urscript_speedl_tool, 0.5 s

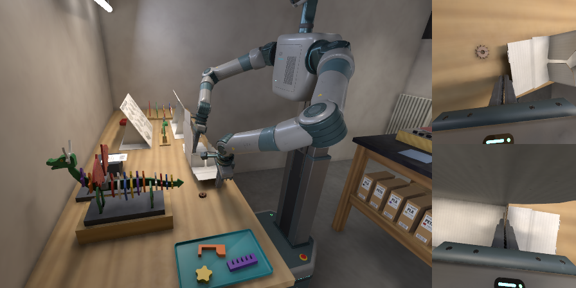R -116 577 1203, -22 95 -20, -26 14 96, 2. L 32 572 843, -10 93 36, -24 -37 90, 4. Base. Camera 1478, 1 40 91, 100 -4 0

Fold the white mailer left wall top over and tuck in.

speedl(in_tool([0.000, -0.002, 0.000, -0.13, 0.00, -0.04]), a=5) # right
rq_move(255) # right
speedl(in_tool([0.000, 0.121, -0.086, 0.16, 0.00, 0.00]), a=5) # left
rq_move(241) # left
set_base([0.000, 0.000, 0.000])
